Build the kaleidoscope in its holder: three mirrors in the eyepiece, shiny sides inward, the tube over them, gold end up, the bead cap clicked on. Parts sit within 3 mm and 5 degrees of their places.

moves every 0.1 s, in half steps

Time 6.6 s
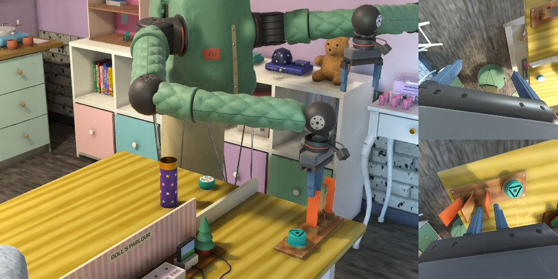C522 R574688628500600500443500418024e456631677 L620638715500600500408500460110e688597820

hold
R496496502
hold
hold
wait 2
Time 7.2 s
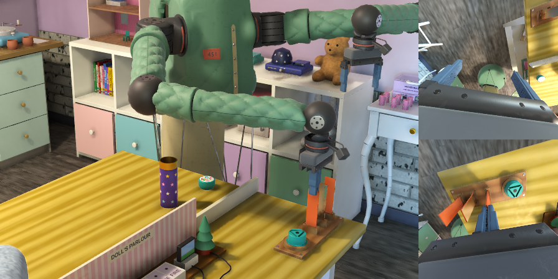C522 R574688628500600500443500418001e456631677 L620638714500600500408500460110e688597820

R497472501
R495448497500504500500
R477436480497522498500
R457446460493544496500
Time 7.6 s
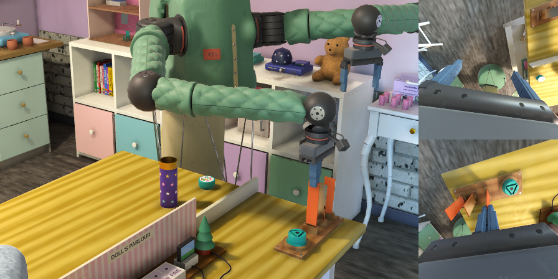C522 R573680627501600499438499422001e455627677 L620638714500600500408500460110e688597820

R438464437491562492500
R436486430491568492500
R442504442493552493500
R459508460495530497500
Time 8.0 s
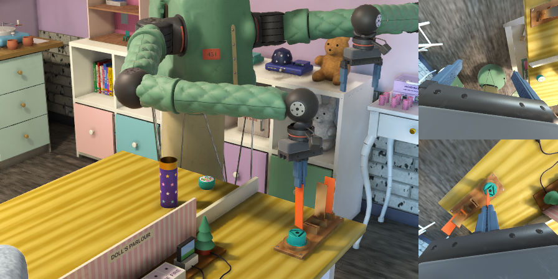C522 R561676614504600492411500454001e446626677 L619638714500600500408500460110e688597820

R479504482
hold
hold
hold
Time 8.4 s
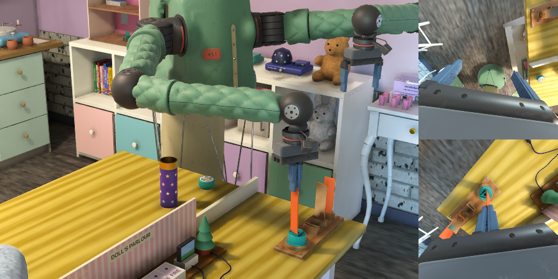C522 R559677612503600491409499458001e444626677 L620638715500600500408500460110e688597820

R497504501
R497508501
R497506505
R496500509
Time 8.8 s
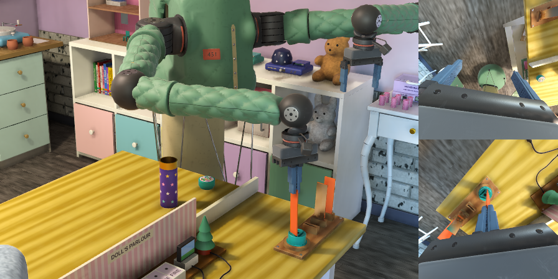C522 R558679612503600491409499458001e444627677 L620638714500600500408500460110e688597820

R495504508
R495510504
hold
hold
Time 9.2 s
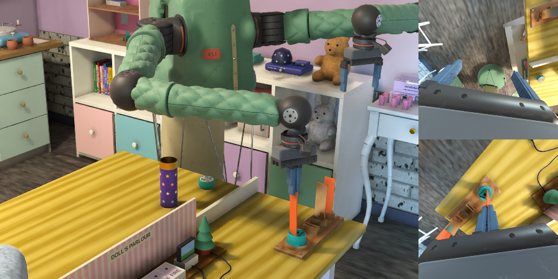C522 R558680612504599491409499458001e443628677 L620638715500600500408500460110e688597820

hold
R500500493508500503500
R504500486516500505500
R504506486516500505500
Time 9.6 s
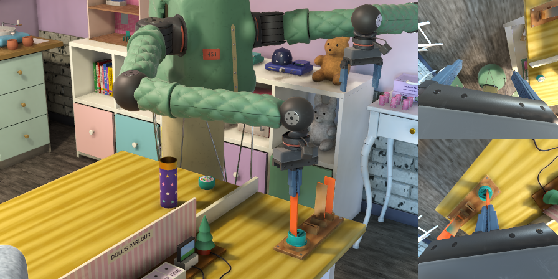C522 R559681611502600496409500458001e447628677 L620638715500600500408500460110e688597820

R503510492508500505500
R499516497
R497518501
R497516501
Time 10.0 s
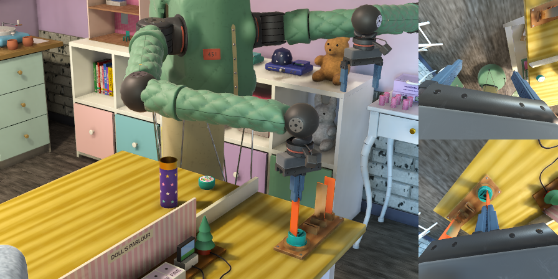C522 R559684610500600500409500458001e451629677 L620638714500600500408500460110e688597820

R497512501
hold
hold
R497504501500500500510
R497504501501500498508
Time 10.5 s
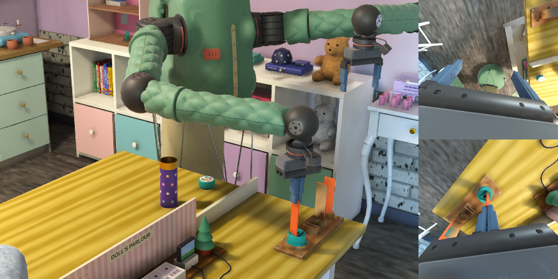C522 R559685610500600500409499458001e451629677 L620638715500600500408500460110e688597820

hold
hold
R497482501
R498456503
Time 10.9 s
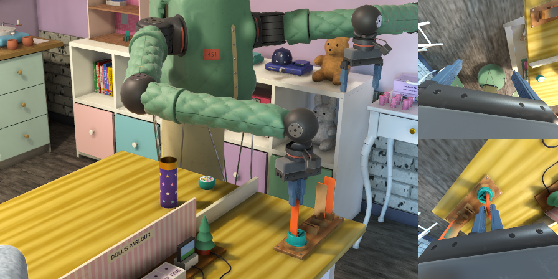C522 R559685609500600500409500458011e451630677 L620638714500600500408500460110e688597820

R509448520498492499513
R531460548500476500500
R552482574500464500500
R562498585500458500500
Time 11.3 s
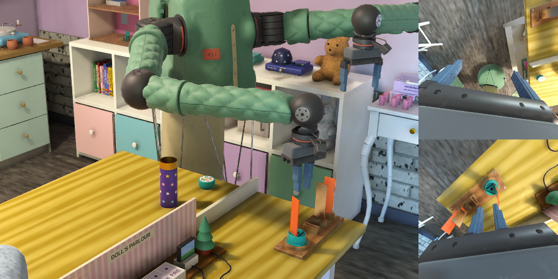C522 R565678617500600500416500446024e452626677 L620638715500600500408500460110e688597820

R564508589500454500500
R560508584500456500500
R552508574500462500500
R537504557500472500500
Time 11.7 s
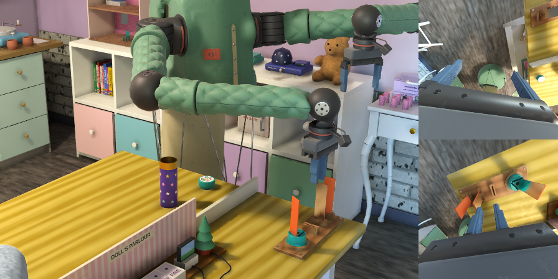C522 R578680634500600499436500423024e458628677 L620638714500600500408500460110e688597820

R522502533500484500500
R509498515
R500498504501498498500
hold
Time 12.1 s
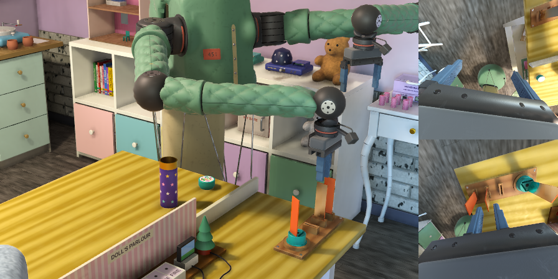C522 R581681638500600499442500418024e460628677 L620638714500600500408500460110e687597820

hold
R497512501
R497526501
R497534501
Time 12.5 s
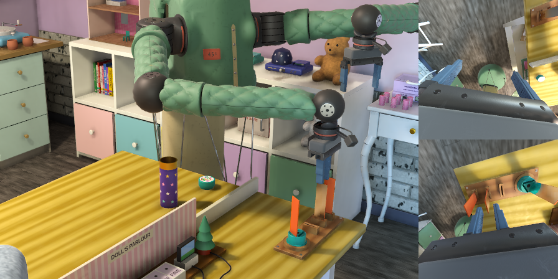C522 R581683638500600500442500418024e460629677 L620638715500600500408500460110e688597820

R497528501
R497516501
R497502501500500500500
hold
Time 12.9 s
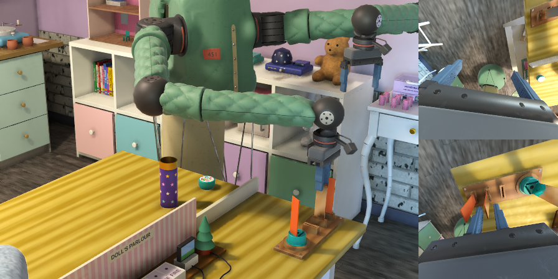C522 R581688638500600500442500418024e460631677 L620638714500600500408500460110e688597820

R496496502500500500476
hold
hold
hold
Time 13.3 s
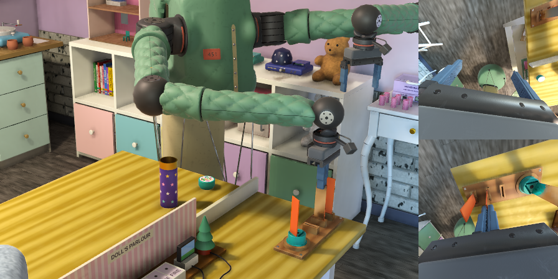C522 R581688638500600500442500418001e460631677 L620638714500600500408500460110e688597820

hold
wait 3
R499472502
R497448498500504500500
R493436481497528501500
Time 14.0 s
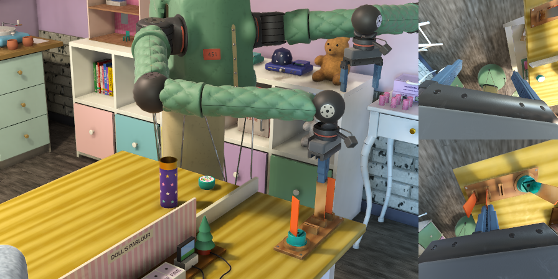C522 R581681638500600500440500420001e460629677 L620638714500600500408500460110e687597820

R486446463496554500500
R482464446494576498500
R479484437494588498500
R480498435494594498500
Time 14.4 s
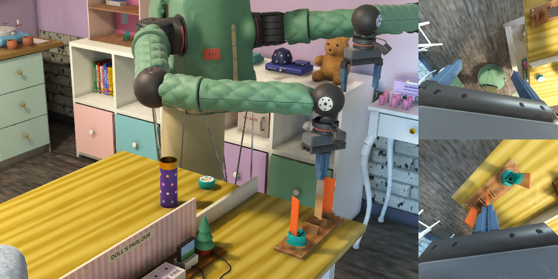C522 R578676626499600496407498463001e460625677 L620638714500600500408500460110e688597820

R480498435494594498500
R478496434492596497500
R476498437492594497500
R470500447494590498500
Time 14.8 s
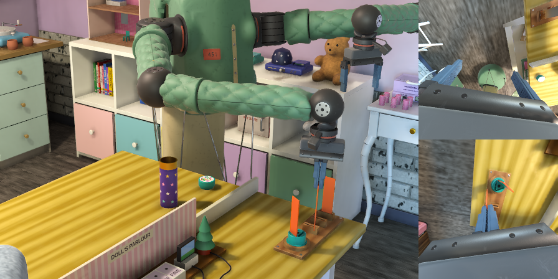C522 R574676613497600493404499529001e463625677 L620638714500600500408500460110e688597820

R464502460494580498500
R459502486496552500500
R460504510497522501500
R471502515
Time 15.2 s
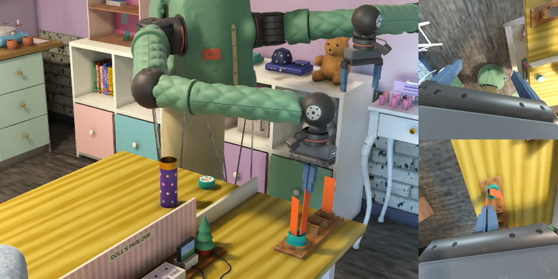C522 R566677611494599492418500558001e458626677 L620638714500600500408500460110e688597820

hold
hold
hold
R499502502
